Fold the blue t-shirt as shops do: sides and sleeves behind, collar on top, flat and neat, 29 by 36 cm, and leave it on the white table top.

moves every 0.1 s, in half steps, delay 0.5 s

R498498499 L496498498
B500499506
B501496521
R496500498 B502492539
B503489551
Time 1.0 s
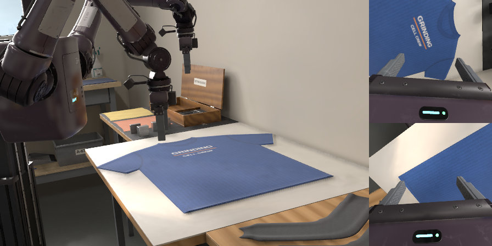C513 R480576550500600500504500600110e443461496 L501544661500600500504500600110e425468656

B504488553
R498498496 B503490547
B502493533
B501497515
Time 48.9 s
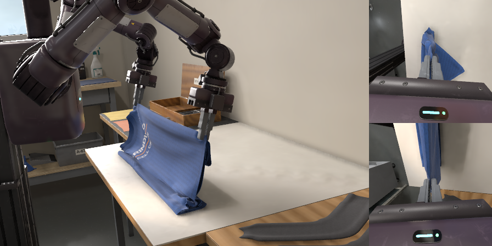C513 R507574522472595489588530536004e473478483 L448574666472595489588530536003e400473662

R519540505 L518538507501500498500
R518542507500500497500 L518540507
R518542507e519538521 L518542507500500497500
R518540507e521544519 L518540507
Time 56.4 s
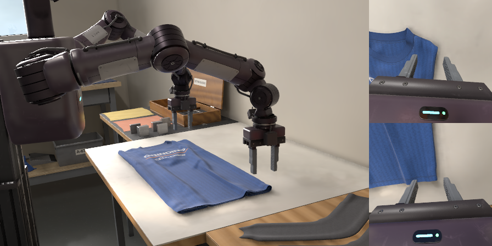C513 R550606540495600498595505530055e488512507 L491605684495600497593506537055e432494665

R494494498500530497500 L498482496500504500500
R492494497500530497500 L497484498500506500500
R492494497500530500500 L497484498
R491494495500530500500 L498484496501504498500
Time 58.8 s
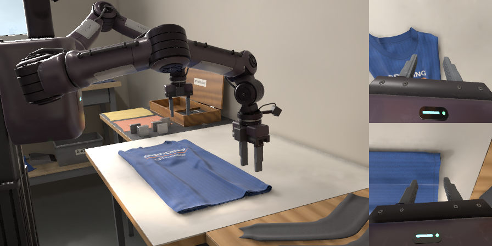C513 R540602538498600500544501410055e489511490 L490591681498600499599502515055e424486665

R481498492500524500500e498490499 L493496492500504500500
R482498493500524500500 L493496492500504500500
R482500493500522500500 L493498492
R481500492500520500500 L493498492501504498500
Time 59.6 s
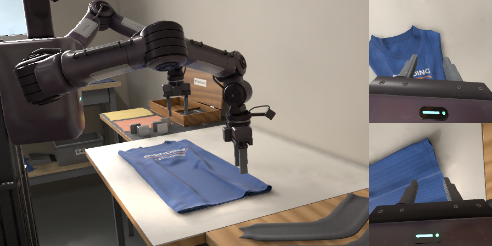C513 R533602536500600500506500400055e487509482 L488590678499600499600501509055e421484665

R495498496500504500500 L498498496
R497498498
hold
hold
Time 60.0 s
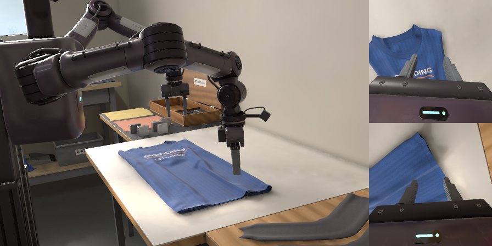C513 R529602535500600499490499400055e487510479 L487590677500600499600500507055e419484665

hold
hold
R500500497
hold
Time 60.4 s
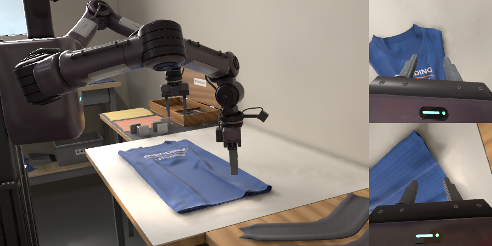C513 R528602535500600499487499401055e486509478 L487590677500600499600500506055e419484665

R498500499
hold
R498498499
hold
L496498499
L493496502
L489494507500498497500
L486492512500494497500
L482492513500494497500
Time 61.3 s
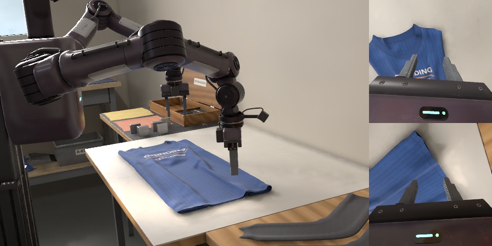C513 R528602535500600499487499401055e486509479 L487590677500600499600500506055e419484665

L476494514498492499500
L475494516497492498500
L472496516497490495500e473504509
L468496515497490495500
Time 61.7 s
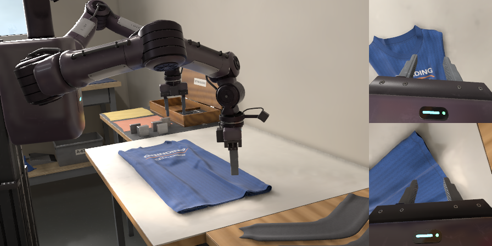C513 R528602535500600499487499401055e486509479 L486589678501600499600499507055e417484666

L464498513494490495500
L464504507491488495500
L465508503491488495500
L467512494489490494500
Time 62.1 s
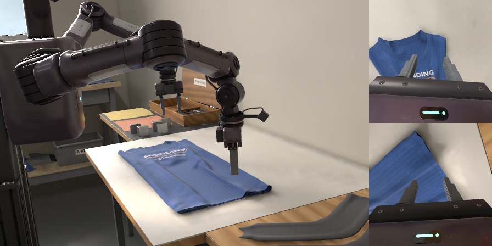C513 R528602535500600499487499401055e486509479 L481588681502600498599498513055e412485668

L468518485487492494500
L472522475487492494500e461538517
L477524464485494493500e462548519
L485526452482498493500e468552518
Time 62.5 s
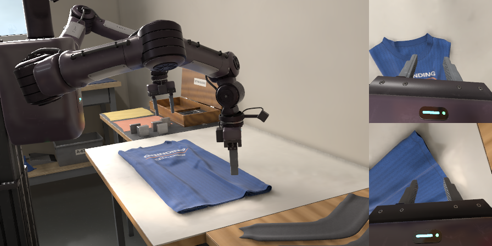C513 R528602535500600499487499401055e486509479 L474589684508599492597494522055e402487671

L490528441479500494500e476558517
L499528430479502494500e482564516
L508526417479506491500e486568514
L515522404479510491500e497572513
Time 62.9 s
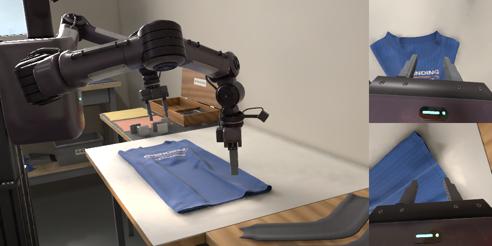C513 R528602535500600499487499401055e486509479 L468594681513598483595492529055e391494675

L519516395479514491500e510576510
L523510388479518491500e520576511
L526500380482522491500
L527492376485526490500
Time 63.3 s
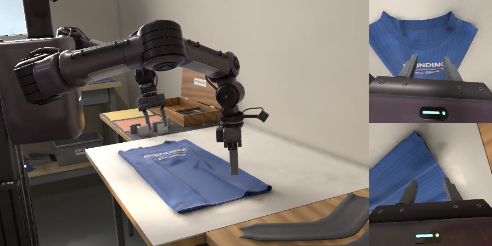C513 R528602535500600499487499401055e486509479 L467600667518593468595492530055e385505678

L524486373486528489500e546558500
L518480374489530488500e555544498
L513474378492532488500e565536495
L505472381495536491500e573530492
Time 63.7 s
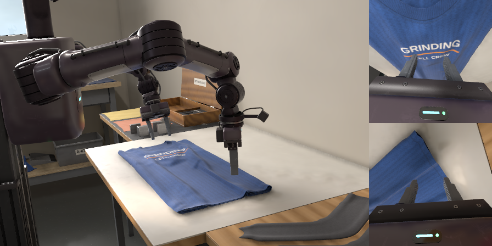C513 R528602535500600499487499401055e486509479 L472603644519585452597489520055e385520680

L497470388499536489500e577518490
L490472397502536488500e577506487
L482474407506538489500e581498482
L478476419509538489500e580488479
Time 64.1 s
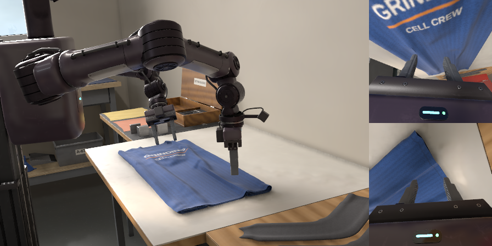C513 R528602535500600499487499401055e486509479 L477600617513579440598482499055e395532681

L475482432512536489500e570478479
L471486446516534487500e570470476
L470490458519534489500e568464472
L471494469519532489500e562460473
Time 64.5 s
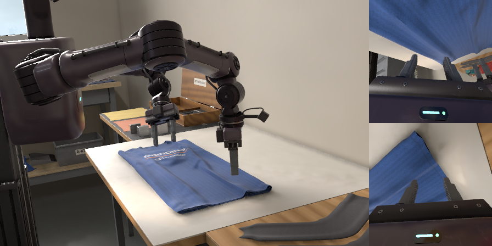C513 R528602535500600499487499401055e486509479 L476594593502578438593475472055e411536679

L474498482522530489500e555452472
L475500493523526487500e544450471
L477500500524524489500e542450470
L481502508523522490500e536452467
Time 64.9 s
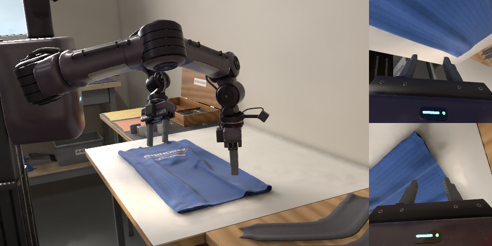C513 R528602535500600499487499401055e486509479 L471591579494585447579472445055e426531674

L486504514523520490500e529446470
L488504518522518492500e524452470
L491502521519516492500e517458472
L493500522519514492500e513460477
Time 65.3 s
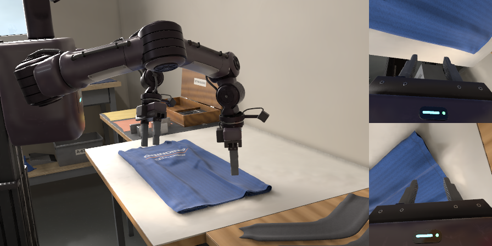C513 R529602534500600499487499401055e486509479 L466591576491592461564475427055e438521668

L495500522519510492500e513464477
L497500520515508494500e509470479
L498498519514508496500e507476485
L499498517511506496500e504478485
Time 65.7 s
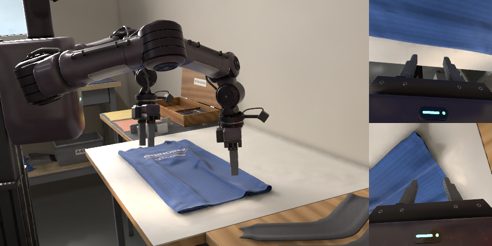C513 R528602534500600499487499401055e486509479 L463592580494598481548487414055e444510662

L497498513508504496500e502482488
L498498509505502497500
hold
hold
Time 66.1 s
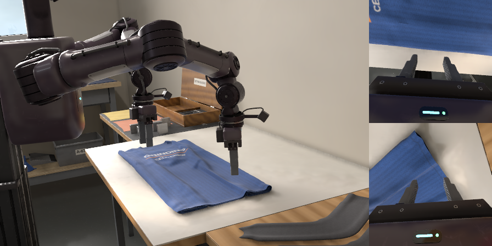C513 R528602534500600499487499401055e486509479 L462592585498600494541495409055e446502657

hold
hold
hold
L497500500
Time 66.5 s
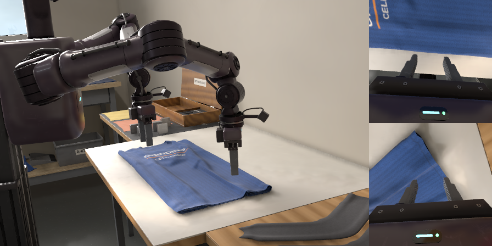C513 R528602534500600499487499401055e486509479 L463592587500600500538500408055e447498655

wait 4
L500498497500502500500 B500500502
B500500504
L501500496500502500500 B500499505
L502500494500502500500 B500499506
L502498491500504500500 B500499508
L502498491500504500500 B500499509
L502500491500504500500 B500499510
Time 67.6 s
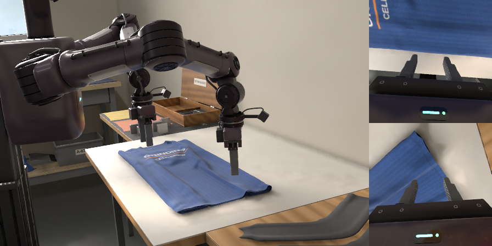C513 R528602535500600499487499401055e487509479 L463592587500600500538500408055e446498655

L503500490500506500500 B500499512
L505498488501506498500 B500499513
L506498487501506498500 B500498514
L508498485500506500500 B500498516
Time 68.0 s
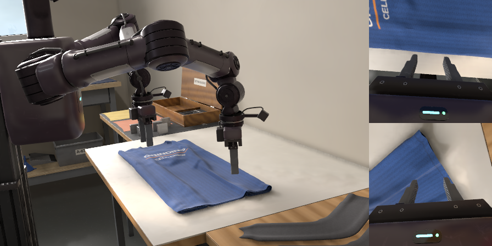C513 R529602537500600499489499401055e488509481 L463592587500600500538500408055e445498655

L508498485500506500500 B500498517
L508500486500506500500 B499498517
L508500486500508500500 B499498519
L506498483500508500500 B500498520
